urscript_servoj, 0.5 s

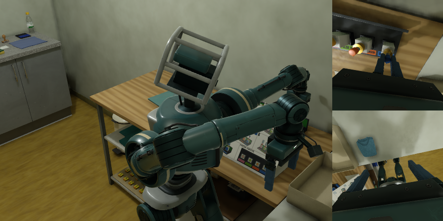R joints 134 18 -102 84 -49 97 -116, 413 -51 446, 0 0 -100, 0 -100 0, 110. L joints -50 112 -80 51 -135 -65 -19, 51 795 138, -1 1 -100, 100 -2 -1, 17. Torso joints 440. Base. Camera 730 -751 1073, -64 58 -50, 69 72 -4
servoj([2.3416, 0.3192, -1.7874, 1.4632, -0.8541, 1.7011, -2.0311]) # right
rq_move(0) # right
servoj([-0.8754, 1.9503, -1.3974, 0.8903, -2.3541, -1.1380, -0.3331]) # left
rq_move(216) # left
set_torso([0.440])
set_base([0.000, 0.000, 0.0000])

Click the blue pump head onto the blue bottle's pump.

servoj([2.3413, 0.3113, -1.7870, 1.4555, -0.8533, 1.7035, -2.0309]) # right
servoj([-0.8968, 1.9202, -1.3515, 0.8632, -2.3723, -1.1275, -0.3182]) # left
rq_move(255) # left
set_base([0.000, 0.000, -0.0001])
